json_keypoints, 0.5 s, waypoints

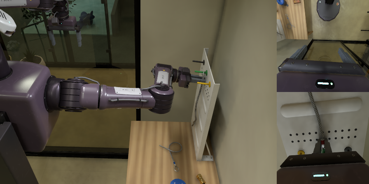R 488 -722 467, 6 -98 -17, 100 6 0, 11. L 436 -85 674, 0 0 -100, 0 100 0, 110. Camera -574 -514 1267, 76 8 -65, 10 -100 -1
{"right": {"points": [480.6, -603.6, 487.6, 472.6, -722.6, 467.0, 503.2, -720.7, 467.0]}, "left": {"points": [436.5, -85.4, 793.5, 436.3, -20.1, 673.7, 436.3, -150.1, 673.4]}}

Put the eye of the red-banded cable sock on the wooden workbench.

{"right": {"points": [477.4, -528.3, 504.2, 474.0, -646.8, 483.3, 493.9, -645.7, 483.3]}, "left": {"points": [436.4, -85.2, 793.5, 436.3, -20.1, 673.6, 436.3, -150.1, 673.4]}}
